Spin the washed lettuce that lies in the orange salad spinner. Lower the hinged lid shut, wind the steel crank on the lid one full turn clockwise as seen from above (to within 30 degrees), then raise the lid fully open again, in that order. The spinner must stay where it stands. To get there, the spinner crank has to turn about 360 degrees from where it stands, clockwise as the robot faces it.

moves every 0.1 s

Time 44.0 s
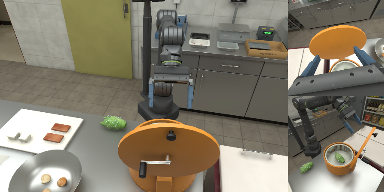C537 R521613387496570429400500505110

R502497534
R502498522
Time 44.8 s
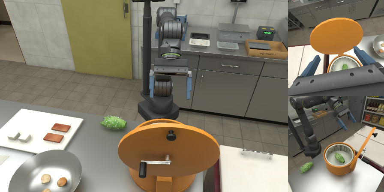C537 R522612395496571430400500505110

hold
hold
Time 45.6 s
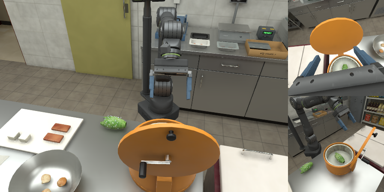C537 R522612395496571430400500505110

hold
hold
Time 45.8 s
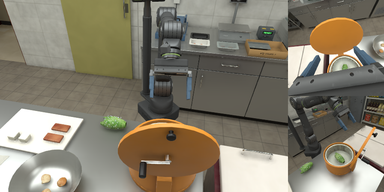C537 R522612395496571430400500505110

hold
hold
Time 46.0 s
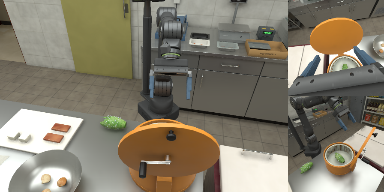C537 R522612395496571430400500505110

done
